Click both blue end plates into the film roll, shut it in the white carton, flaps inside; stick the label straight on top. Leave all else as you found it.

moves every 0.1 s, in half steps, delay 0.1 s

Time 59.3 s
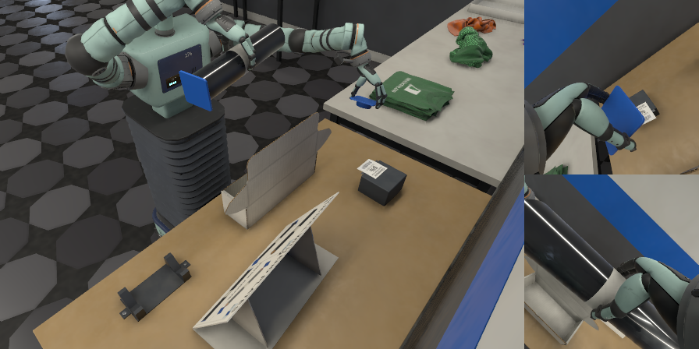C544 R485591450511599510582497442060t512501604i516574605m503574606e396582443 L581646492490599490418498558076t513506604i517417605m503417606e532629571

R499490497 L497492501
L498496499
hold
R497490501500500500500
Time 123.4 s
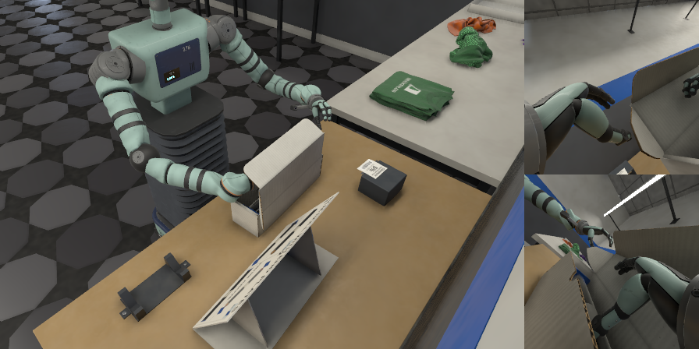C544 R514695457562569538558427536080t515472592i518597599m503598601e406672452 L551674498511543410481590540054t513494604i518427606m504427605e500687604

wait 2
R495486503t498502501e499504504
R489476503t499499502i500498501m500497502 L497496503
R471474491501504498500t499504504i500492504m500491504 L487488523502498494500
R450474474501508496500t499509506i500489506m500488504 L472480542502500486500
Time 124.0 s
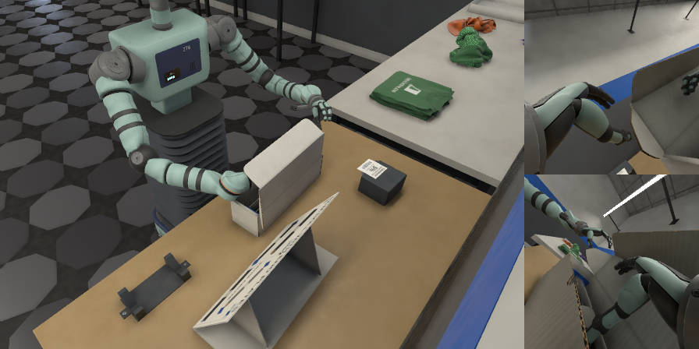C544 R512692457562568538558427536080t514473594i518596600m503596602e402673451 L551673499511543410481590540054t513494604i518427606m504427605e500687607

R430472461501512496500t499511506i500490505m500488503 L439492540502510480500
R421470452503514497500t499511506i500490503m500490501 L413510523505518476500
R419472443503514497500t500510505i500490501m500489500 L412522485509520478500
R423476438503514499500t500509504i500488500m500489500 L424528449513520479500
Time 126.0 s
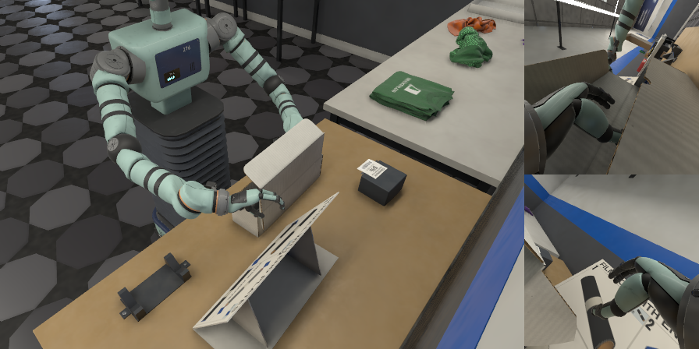C544 R506667395567574505574433496055t513505605i518573605m503573605e403651438 L518696458502568427529570566053t513493604i518427606m504427605e509680576

R523512526 L497506501t500503500
L498504499
Lt501506501
Lt501507501
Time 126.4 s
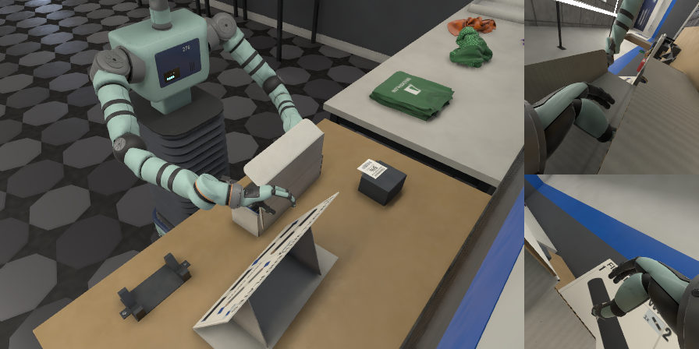C544 R511670399567575501574434493055t513505605i518573605m503573605e404652438 L518697459502568427529569566050t512490604i518427606m504427605e509680576

R499500502
R497514501 Lt501509500
R494528500501500498500 Lt501510500
R482524498501498496500 Lt501511499
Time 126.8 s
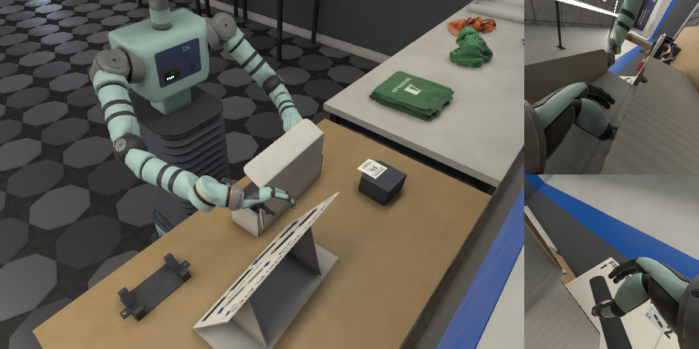C544 R510673399567574501574433493055t513505605i518573605m503573605e404654439 L518697459502569427529569566050t512490605i518427606m504427605e509680575

R468512496499494496500 Lt501512499
R459502498500494492500 Lt501513499
R457498503501498490500 Lt501513499
R456496507502500488500 Lt501514499
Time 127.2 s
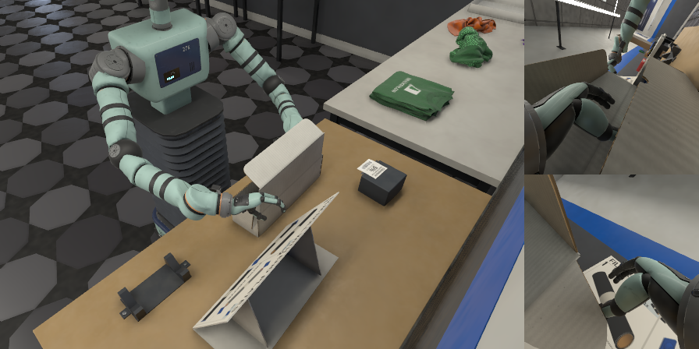C544 R502675399571570503570429495054t513506605i518573605m503573605e396659439 L518697458502569427529569566051t512491605i518427606m504427605e509680575

R457496510500498485500
R462498515501498484500 Lt502515499
R462500520502500482500
R464500522502500480500 L500504500500500500500t502515498
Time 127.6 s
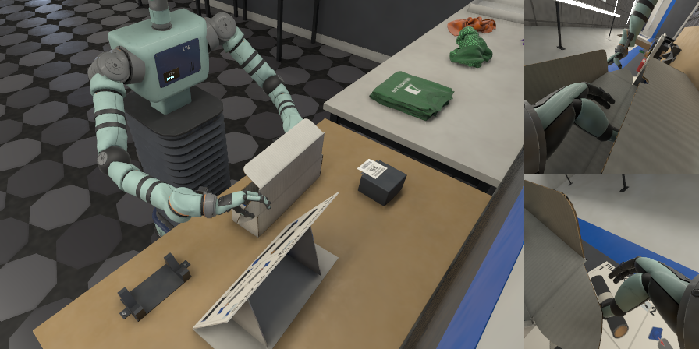C544 R493674402579561504561421495054t513506605i518573605m503573605e386667441 L518696458502568427529569566052t512492605i518427606m504427605e509680575

R465502525502500480500 Lt502516498
R470502530500502479500t500499499 L501506503
R474502536500504481500 Lt502515498
R482498538503504484500
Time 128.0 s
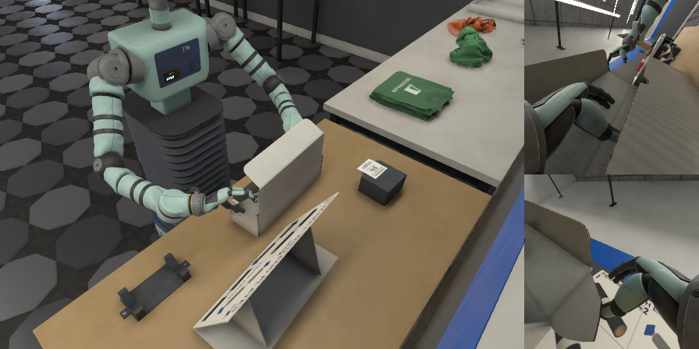C544 R486675408587549502549413494054t513506604i518573605m503573605e378677448 L518696458502569427530569566053t513493604i518427606m504427605e509679575

R488494538505502485500t500499500
R496490541508500488500
R502486540508500494500e495520522 Lt502514498
R510486541507498498500 Lt502513498
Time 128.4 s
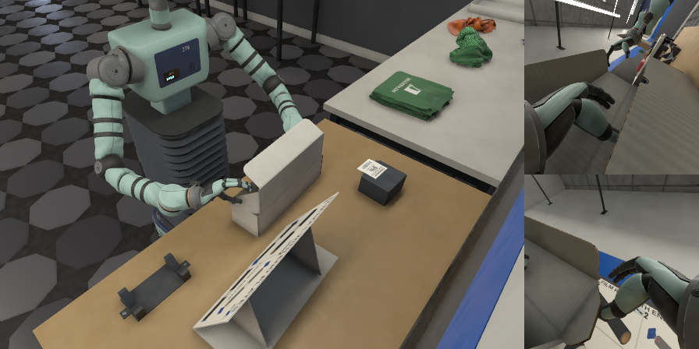C544 R485673416591542503542410489056t511504604i518573605m503573605e375683454 L518696458502569427530569566054t513493604i518427606m504427605e509679575

R517490539505496497500 Lt502512498
R521494534501492498500t502501501 Lt502511498
R521496527496490499500t502502501 Lt502510498
R519496525494490500500t503503501 Lt502511498
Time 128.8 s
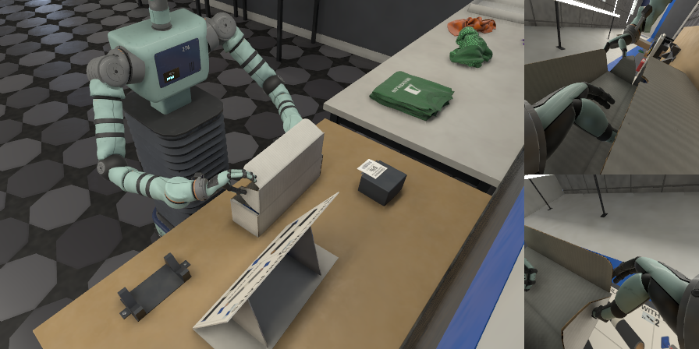C544 R489672423591541508541409490057t511504604i518573605m503573605e377684455 L518697458502569427530569566053t513493602i518427606m504427605e509679575

R514496521494492500500 Lt502512499
R499496502498498499500 Lt502512499
R484498483502506501500t503502500 Lt502512499
R477498472504510501500
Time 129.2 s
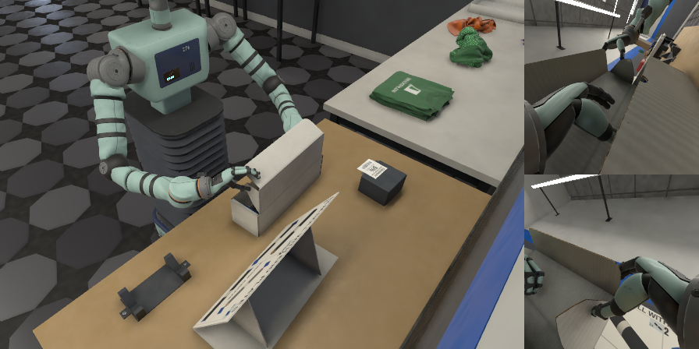C544 R489672423591541509542409492055t514505605i518573605m503573605e377684455 L518697458502569427530569566054t513494602i518427606m504427605e509680575

R478498470504510499500 L499500504
R484500472500506500500t500501499 L499488504
R491500474496504501500 L498474512497500501500
R493498475495502503500t499500500 L500460548489496503500t500507499
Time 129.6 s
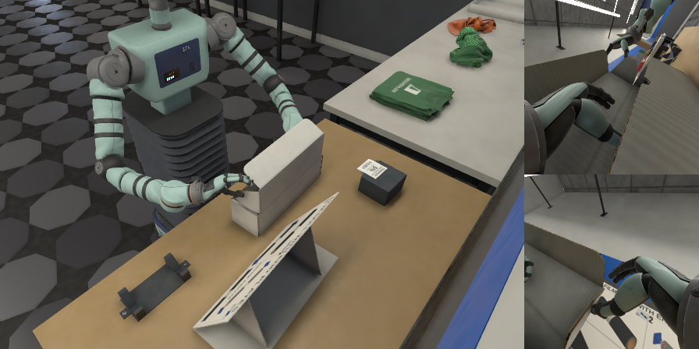C544 R485673416591541504541410490053t514507604i518573605m503573605e376683454 L518694459502568427529570566064t515503601i518427606m504427605e510679577

R493496477t499499500 L500454586480494502500t498494503e485528588
R495494488497500501500 L503454604478492504500t498490503e470536595
R496496499t499499500 L512456604479490506500t498490503e461534591
L526462598480488511500e457528579
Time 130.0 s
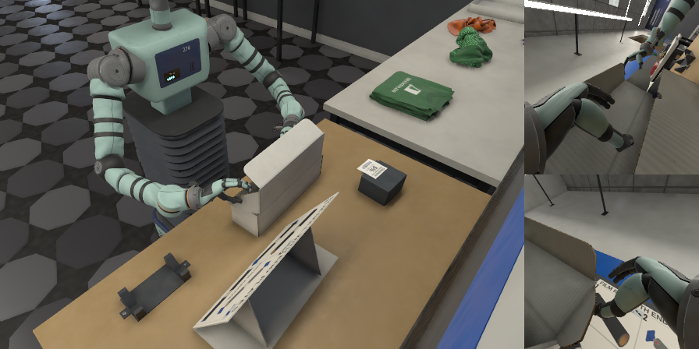C544 R484672413590542503543410492054t513506604i518573605m503573605e376682452 L520685479505557418523579557057t513497604i518427606m504427605e506684598

L539466596483488514500e457522570
L544466595484486516500
L547466590484484516500
R499496502 L561466573484484518500
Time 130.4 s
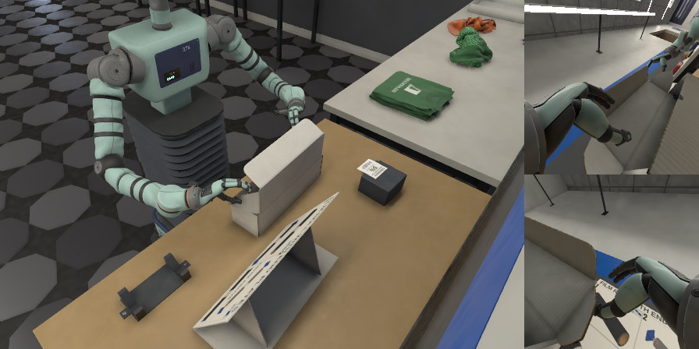C544 R484673413590543503543410492055t513505604i518573605m503573605e376682452 L529677499508548413508587549055t513494604i518427606m504427605e497687613

L575466549485482521500
L584472512490480520500
L582482479494480519500
L555494457495484515500
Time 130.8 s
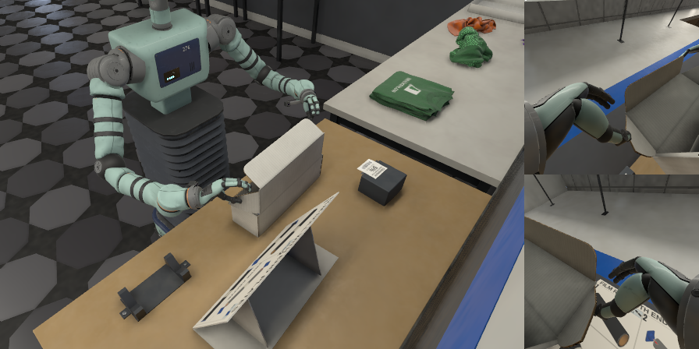C544 R485672413590543503543410492055t513505604i518573605m503573605e376682452 L547672503513543411488590542055t513494604i518427606m504427605e500686610

L526504451497488510500
L508504469
hold
hold
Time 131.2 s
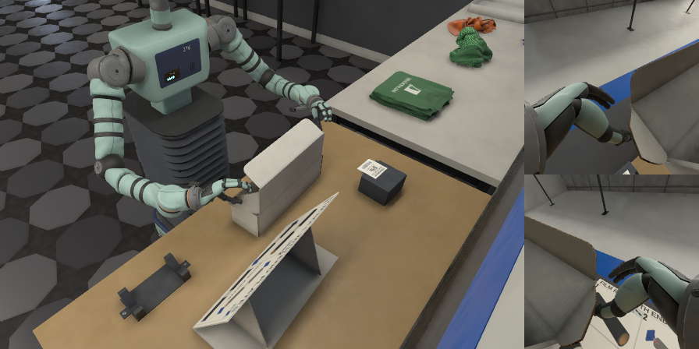C544 R485673413590543503543410491055t513505604i518573605m503573605e376682452 L551673496516543411482590540055t513494604i518427606m504427605e501687604

hold
R501498511 L490498491
R502498520 L479498479
R504498522 L474498477e500502487
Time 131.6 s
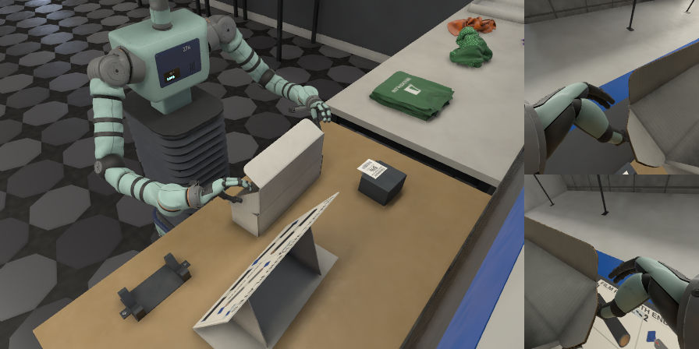C544 R485673415590543503543410491055t513506604i518573605m503573605e375682453 L549673494516543411482590540055t512494604i518427606m504427605e502687603

R505498523501502503500 L474498477504500501500e509494492
R514496523502502507500 L479496474507500504500e541466504
R520494523502502513500 L479492468511498505500
R524494524502504515500 L480494469515498507500t501500501e599390512
